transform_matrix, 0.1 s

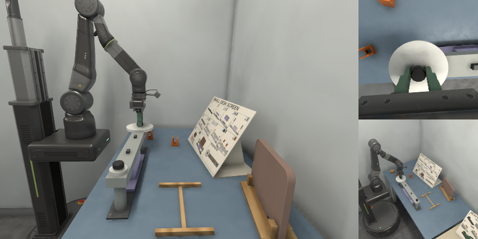R 373 -54 147, 0 0 -100, 2 -100 0, 31. Base. Camera 507 -949 405, 6 97 -25, 100 -6 3
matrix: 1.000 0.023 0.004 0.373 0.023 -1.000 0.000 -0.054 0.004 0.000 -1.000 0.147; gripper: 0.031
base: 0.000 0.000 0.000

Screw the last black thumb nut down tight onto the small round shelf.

matrix: 0.893 -0.450 -0.003 0.371 -0.450 -0.893 0.004 -0.054 -0.005 -0.002 -1.000 0.147; gripper: 0.025
